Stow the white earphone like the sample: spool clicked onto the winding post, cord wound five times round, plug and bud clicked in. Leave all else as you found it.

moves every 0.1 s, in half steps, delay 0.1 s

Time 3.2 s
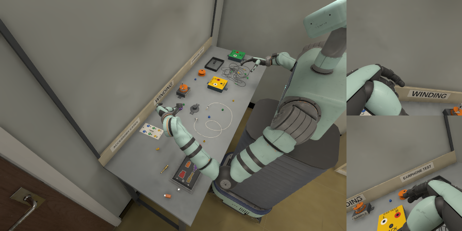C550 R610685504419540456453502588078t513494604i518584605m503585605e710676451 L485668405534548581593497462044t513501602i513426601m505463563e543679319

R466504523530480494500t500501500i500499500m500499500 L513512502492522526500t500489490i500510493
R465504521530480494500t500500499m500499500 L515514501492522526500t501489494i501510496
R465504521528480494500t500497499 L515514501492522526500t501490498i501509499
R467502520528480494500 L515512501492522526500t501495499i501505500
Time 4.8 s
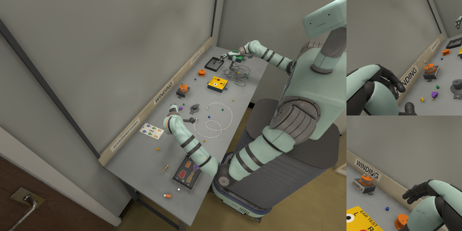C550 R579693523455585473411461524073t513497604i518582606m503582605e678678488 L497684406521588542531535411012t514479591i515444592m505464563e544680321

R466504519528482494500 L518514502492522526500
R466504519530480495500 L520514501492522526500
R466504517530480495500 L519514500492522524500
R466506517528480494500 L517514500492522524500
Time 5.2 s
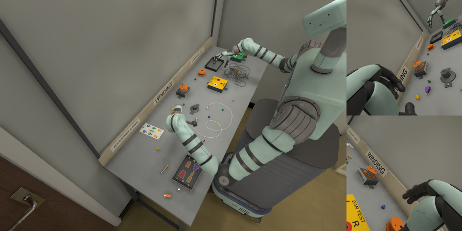C550 R572695528462591486408461502073t513497604i518582606m503582605e669677494 L501688407509594534509533406013t514479591i515443592m505463562e544681322

R466506519528480494500 L517516500492522526500
R467504516528480494500 L517516500492522526500
R467504516528480496500 L519514500492524524500
R466504519528482496500 L519514500492524524500
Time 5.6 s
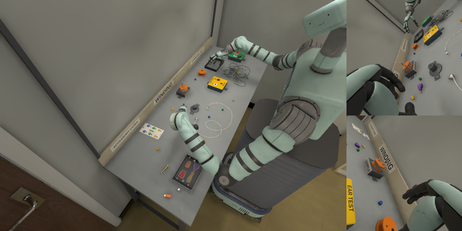C550 R564697533467594500408467480073t513497604i518582606m503582605e659674498 L504692407496596527487527405013t514479591i515443592m505463562e545681322

R466506519530482494500 L517516500492522526500
R467506516530480494500 L517516500492522526500e511510507
R467506516528480494500 L519516500492522524500
R468504518528480496500 L519516500492522524500
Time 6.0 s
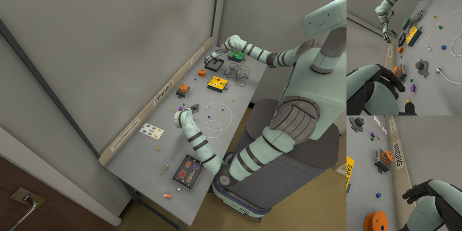C550 R556699538469594516411478460073t513497604i518582606m503582605e649672500 L507696407481595524466516407013t514479591i515443592m505463562e546682322

R468504518530480495500 L519516500494522525500
R469504515528482494500 L516514498494520524500
R474504511522486496500 L515512499494516519500
R482502509516490498500 L510508498497512514500
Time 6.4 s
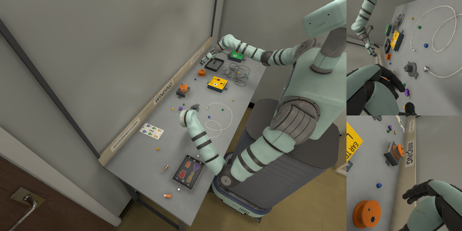C550 R549701542470590530418491444073t513497604i518582606m503582605e640669502 L510700407468592523450504414013t514479591i515443592m505463562e548684322

hold
L504498499498502501500
R502496499500500500500
R502496499
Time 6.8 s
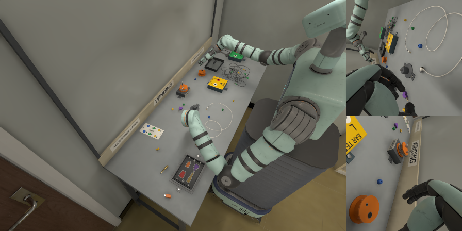C550 R548702543469589534419494441073t513497604i518582606m503582605e637668502 L511701407465591523446500416013t514479591i515443592m505463562e549684321

hold
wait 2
R503494497 L501494497
hold
hold
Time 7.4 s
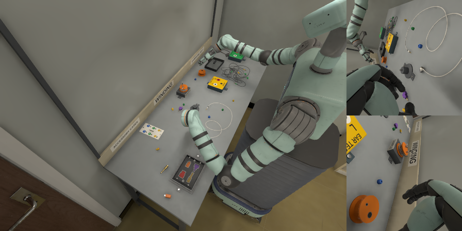C550 R548701543469589534419494441073t513497604i518582606m503582605e637668502 L511701407465591522446500416013t514479591i515443592m505463562e549684321

R501496497
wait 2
R499508496
R495522493
R493540492
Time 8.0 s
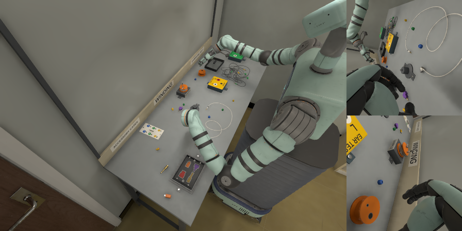C550 R547703543469589534419494441073t513497604i518582606m503582605e637668501 L511701407465591522446500416013t514479591i515443592m505463562e549684321

R490554489
R492558490
R496554495
R497544499
